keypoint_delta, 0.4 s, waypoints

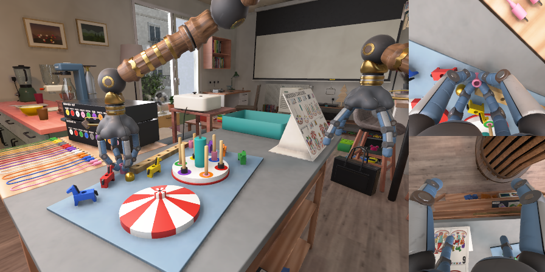R 517 216 682, 0 100 0, -100 0 -3, 195, tips 0 -110 179, 109 0 179, 0 109 179, -109 0 179. L -288 305 691, 0 100 -1, -66 1 75, 17, tips 0 17 179, 17 0 179, 0 -19 179, -19 0 179. Base. Camera 346, 0 28 96, 100 0 0

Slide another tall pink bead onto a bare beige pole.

R500500500 L507447502510499488490499511t500491495i485500491m501515492r515500492 B500500500
